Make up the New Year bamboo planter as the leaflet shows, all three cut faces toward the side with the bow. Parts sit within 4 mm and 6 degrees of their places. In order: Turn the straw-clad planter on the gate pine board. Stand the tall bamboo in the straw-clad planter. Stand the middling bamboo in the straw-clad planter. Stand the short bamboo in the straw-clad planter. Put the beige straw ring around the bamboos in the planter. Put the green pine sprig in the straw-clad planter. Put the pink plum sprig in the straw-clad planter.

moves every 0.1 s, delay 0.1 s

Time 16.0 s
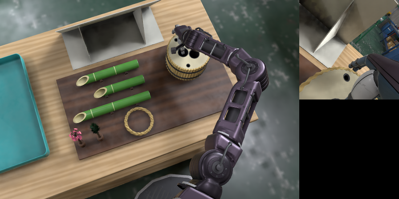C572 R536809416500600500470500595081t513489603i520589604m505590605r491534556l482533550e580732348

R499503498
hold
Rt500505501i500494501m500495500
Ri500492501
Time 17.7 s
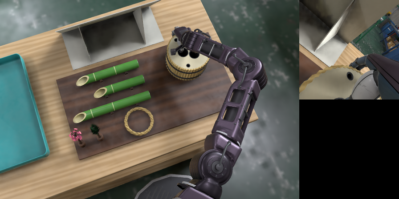C572 R535810416500600500470500595060t513505604i520575605m506580605r492534553l482533548e580732348

R505497504500513500500m499481498r500500498l500500498
R508497505500517499500t504536493i498481499r500500498l500500498
R510497505501519499500t506537493r500500498
R510497505501520500500t509537493r500500498l500500498
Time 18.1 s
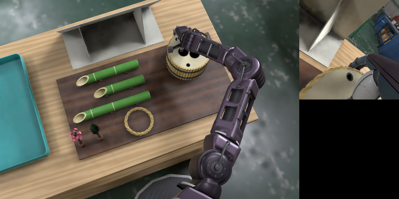C572 R537810417500600499487501599060t508504604i521574605m507580605r492534551l482533546e578732349

R510497504501521500500
R510497503500522500500t514537493r500501498l500501498
R510497502500521499500
R510497501500522499500t519536492m495479497r500501498
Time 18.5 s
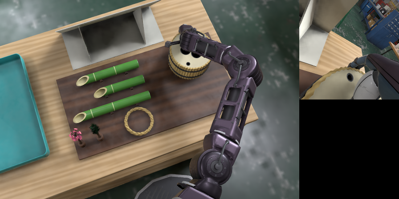C572 R540810419500600500512500599059t503505604i523574605m509581605r492534549l482534544e575731350

R509497500500522499500t521536492i495482498l500501499
R508497500500522500500t522537492m494478497r500501499
R508497499500522500500t523537492i495481498
R508497499499522500500e488502504
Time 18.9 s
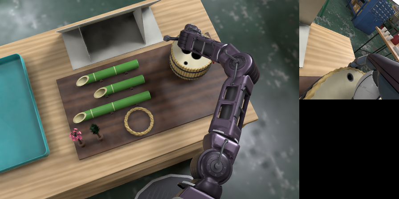C572 R544810420500600500537500593060t504505604i522574605m508581605r492535547l482535543e572731351

R508497498499522499500t523537491r500501499e487502504
R508497498499522499500e486503503
R506497497500519499500
R504497497500515500500t513529496i497485499m498483498
